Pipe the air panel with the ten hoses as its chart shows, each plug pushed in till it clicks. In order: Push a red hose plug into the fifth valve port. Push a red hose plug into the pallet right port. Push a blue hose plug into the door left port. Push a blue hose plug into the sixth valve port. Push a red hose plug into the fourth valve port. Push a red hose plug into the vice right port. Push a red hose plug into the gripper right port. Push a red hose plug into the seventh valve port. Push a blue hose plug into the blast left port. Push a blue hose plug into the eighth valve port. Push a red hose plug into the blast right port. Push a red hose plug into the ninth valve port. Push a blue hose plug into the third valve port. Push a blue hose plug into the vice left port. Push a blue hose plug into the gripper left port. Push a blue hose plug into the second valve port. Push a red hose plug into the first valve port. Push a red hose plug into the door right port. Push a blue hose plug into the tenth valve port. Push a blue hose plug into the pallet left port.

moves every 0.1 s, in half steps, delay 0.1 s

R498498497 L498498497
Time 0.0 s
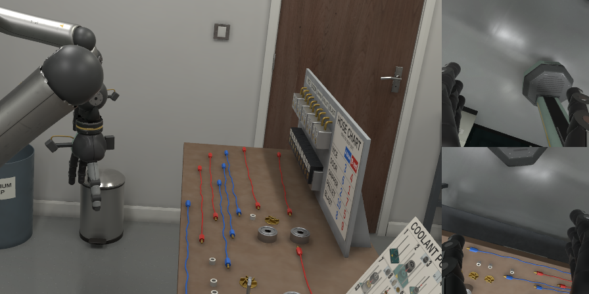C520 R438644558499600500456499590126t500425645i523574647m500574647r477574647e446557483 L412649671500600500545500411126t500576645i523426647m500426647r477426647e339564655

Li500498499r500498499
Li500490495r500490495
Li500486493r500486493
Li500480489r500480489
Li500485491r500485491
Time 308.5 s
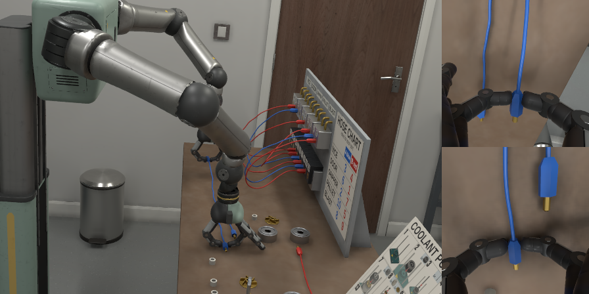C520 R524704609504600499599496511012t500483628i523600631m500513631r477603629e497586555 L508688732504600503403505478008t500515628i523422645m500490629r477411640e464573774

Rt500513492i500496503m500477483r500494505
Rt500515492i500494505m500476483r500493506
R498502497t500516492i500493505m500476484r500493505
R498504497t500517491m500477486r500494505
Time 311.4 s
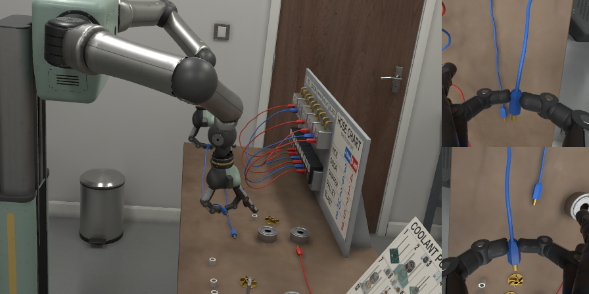C520 R520672612512599509588485544008t500484628i523579645m500510629r477586642e492565540 L506670721522597489403523511008t500514626i523422645m500488632r477411640e450566783

R477416512510450489500e473458463 L491466457486544476500
R475418513510450489500 L490470459486544476500
R476424510510452489500t500517487m500479488 L490472459487544475500
R477422512510452489500 L489470458487544475500
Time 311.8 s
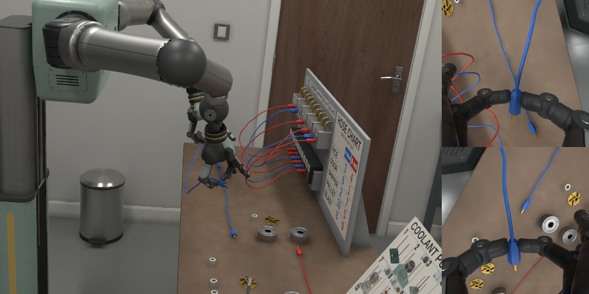C520 R515654615515596522564474572008t500484628i523578645m500510629r477586642e485556531 L505663711532590470418542539008t500514626i523422645m500488632r477411640e438568788

R478426511509454492500 L491472457487544475500
R482434509509458492500 L491472457487544475500
R487456505506472494500e482480485 L494472459488544477500
R492474502502484496500 L493472460487542478500
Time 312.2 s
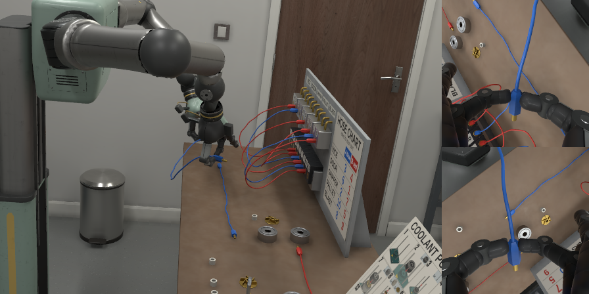C520 R511639618513593533536464586008t500484628i523578645m500510629r477586642e479551525 L503656702535580451445560558008t500514626i523422645m500488632r477411640e432568789

R494490501502492499500 L494478466489536481500
L495482475492528484500t500486491m500526480
L497488483495518491500
L497494490498506497500
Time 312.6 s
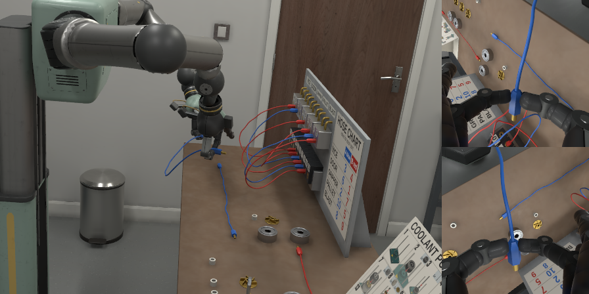C520 R511637618512593535531463588008t500484628i523578645m500510629r477586642e478551525 L502652695531572438469570564008t500514626i523422645m500489632r477411640e431569789

L495498496499502498500
hold
hold
Rt500517486m500479489
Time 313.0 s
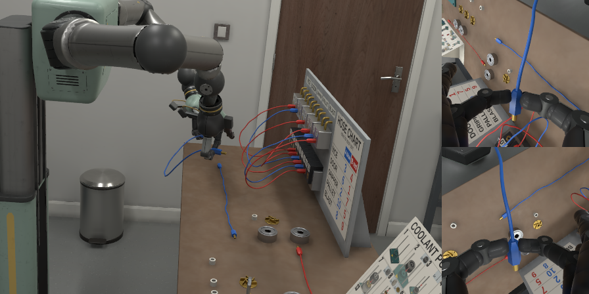C520 R510637618512593535531463588008t500484628i523578645m500510629r477586642e478551525 L502651694531571436471571564008t500514627i523422645m500489632r477411640e431569789

R499498498
B501504500
L499498498 B503512500
B505520500
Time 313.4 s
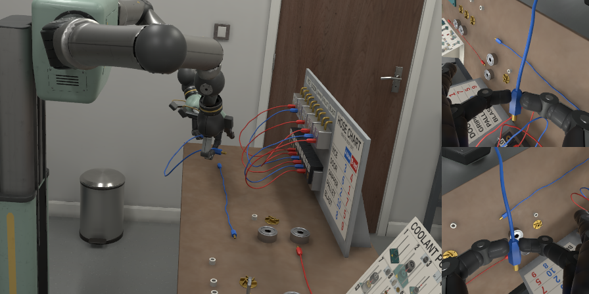C520 R511637618512593535531463588008t500485627i523578645m500511630r477586642e479551527 L502651695531571437471570565008t500514627i523422645m500489632r477411640e432569792

Lt500486492m500526479 B508528500
Rt500516488m500477486 B510536500
Rt500515489m500475483 B511543500
B513548500
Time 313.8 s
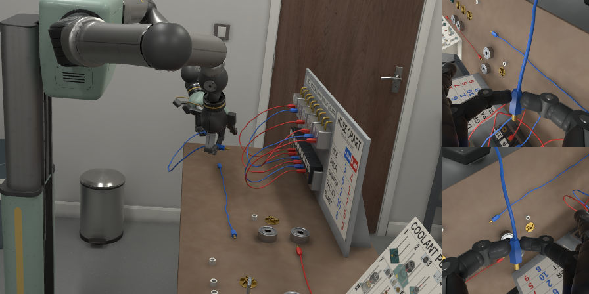C520 R514637632512593535531463588008t500486626i523578645m500512632r477586642e482551542 L505651709531571437471570565007t500515628i523422645m500490630r477411640e435569807

Lt500485490m500523481 B514553500
B515557500
B516561500
B517563501
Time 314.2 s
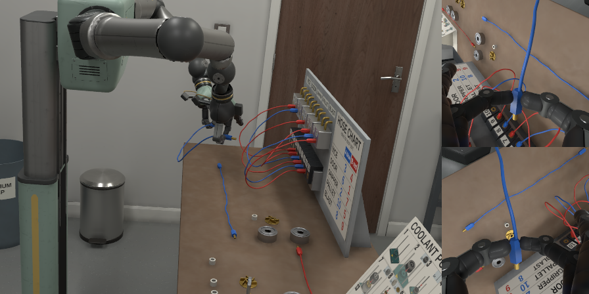C520 R519637657512593535531463588008t500486626i523578645m500512632r477586642e487551567 L511651733531571437471570565007t500515628i523422645m500491630r477411640e441569832

B517566501
B518566500
Rt500514490m500475481 B517565500
B516562500
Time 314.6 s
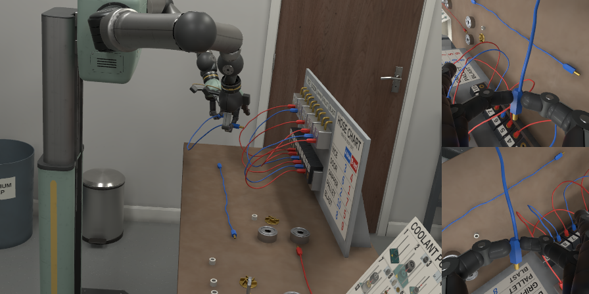C520 R526637687512593535531463588008t500486626i523578645m500512632r477586642e494551597 L517651763531571436471571564007t500515628i523422645m500491630r477411640e447569861

L496498498 B516559500
B516556500
B513551500
B512545500
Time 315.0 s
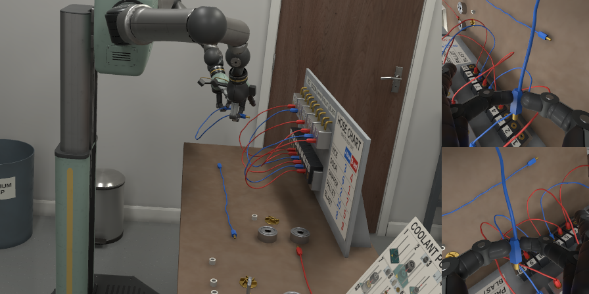C520 R531636713512593534531464588008t500486626i523578645m500511632r477586642e499551622 L523652789531571436471571564007t500515628i523422645m500491630r477411640e452569886

B511539500
B509533501
B506525500
B504516500
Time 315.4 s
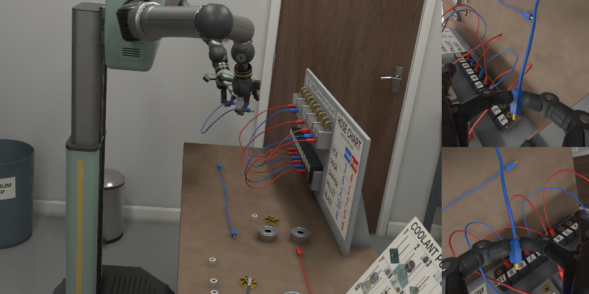C520 R535637730512593534531464588008t500486626i523578645m500511632r477586642e502551637 L526652806531571436470571564007t500515628i523422645m500491630r477411640e455569901

B502508500
Rt500514491m500474480
hold
hold
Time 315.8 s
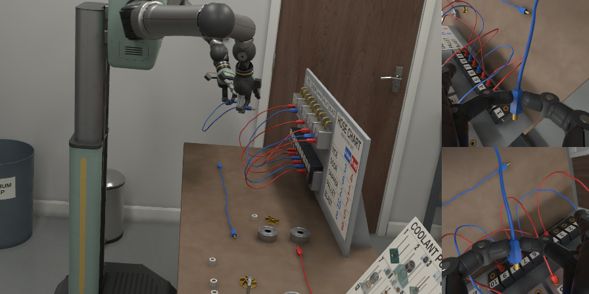C520 R535637732512593535531463588008t500486626i523578645m500511632r477586642e503551639 L527651809531571436471571564007t500515628i523422645m500491630r477411640e456569903

hold
hold
hold
hold
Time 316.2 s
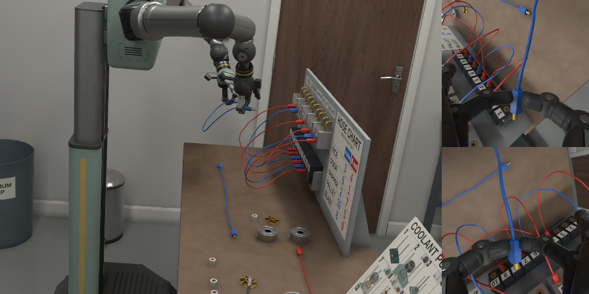C520 R536637732512593535531463588008t500486626i523578645m500511631r477586642e503551639 L527652809531571436470571564007t500515628i523422645m500491630r477411640e456569903

hold
R499498498 L499498498
R503498505497498499500 L506504499499502498500
R511496519496494500500 L518512503496506498500
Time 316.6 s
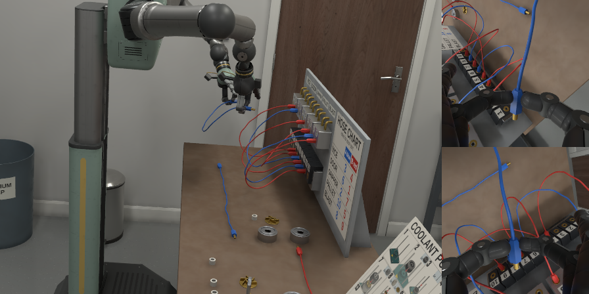C520 R536636732512593534531464588008t500486626i523578645m500511631r477586642e504550640 L527652809531571436471571564007t500515628i523422645m500491630r477411640e456569903

R531494544488486500500 L543528509491512496500
R550494568481478500500 L569544515484518493500
R561492587476472503500 L589558517480524493500
R566490596473470502500t500514492m500474479e570460663 L597562519479526492500
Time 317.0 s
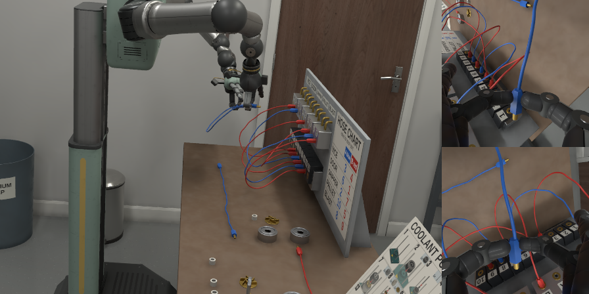C520 R544636744508596526519473595008t500486626i523578645m500511631r477586642e518545662 L539659810525564427480577561007t500515628i523422645m500491630r477411640e469573899

R565488594474470499500e551464668 L596562517480524491500
R557488585477472500500e532474663 L593560512480522491500
R539490561483480499500 L589550501486516492500
R524492540490486499500 L585542487492510495500
